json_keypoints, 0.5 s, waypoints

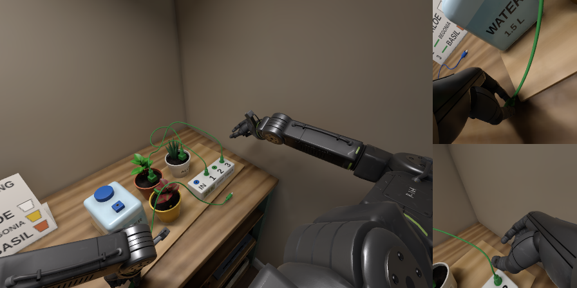R 484 -538 214, 67 36 -65, 47 -88 0, 14, tips 13 20 104, 13 58 105, 5 36 62, -8 34 56, -18 32 50. L 399 -53 30, -27 8 -96, -91 -34 23, 1, tips 12 -30 104, 14 -50 105, 6 -37 56, -8 -33 51, -17 -33 46. Base. Head -46 37. Camera 113 -65 622, 55 -57 -61, -72 -70 0
{"right": {"points": [403.2, -581.7, 291.5, 475.9, -523.3, 214.0, 492.0, -553.6, 213.9], "thumb": [12.8, 20.2, 104.4], "index": [12.7, 58.0, 105.4], "middle": [5.1, 36.2, 62.3], "ring": [-8.2, 34.0, 55.7], "little": [-17.8, 32.4, 50.0]}, "left": {"points": [432.1, -62.1, 144.9, 389.8, -56.1, 32.3, 408.8, -49.0, 27.5], "thumb": [12.0, -30.1, 103.9], "index": [14.4, -50.2, 105.1], "middle": [5.7, -37.2, 56.5], "ring": [-8.1, -33.1, 51.4], "little": [-17.4, -32.9, 46.3]}, "base": [0.0, 0.0, 0.000], "head": [-0.802, 0.652]}

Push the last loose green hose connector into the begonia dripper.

{"right": {"points": [403.1, -581.8, 291.6, 475.8, -523.5, 214.1, 491.9, -553.6, 214.0], "thumb": [13.0, 20.1, 104.4], "index": [12.7, 57.7, 105.3], "middle": [5.0, 36.3, 62.5], "little": [-17.5, 32.5, 50.1]}, "left": {"points": [434.0, -54.5, 176.2, 391.9, -48.2, 63.5, 410.4, -41.3, 58.8], "thumb": [16.0, -51.0, 94.9], "index": [17.1, -29.1, 96.0], "middle": [5.7, -37.2, 53.9], "ring": [-8.1, -33.6, 49.2], "little": [-17.4, -33.3, 44.2]}, "base": [-0.1, 0.0, 0.000]}
